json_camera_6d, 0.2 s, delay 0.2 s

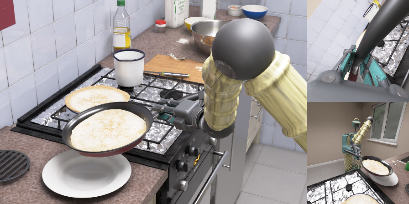R 29 23 1578, -66 -15 74, 38 77 50, 22. Camera 904, 1 -89 -45
{"arm": {"position": [0.029, 0.023, 1.578], "rotation": [0.646, -0.616, 0.451, 0.384, 0.773, 0.505], "gripper": 0.022}}

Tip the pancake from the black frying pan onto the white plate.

{"arm": {"position": [-0.024, 0.027, 1.525], "rotation": [0.586, -0.720, 0.372, 0.534, 0.688, 0.492], "gripper": 0.000}}
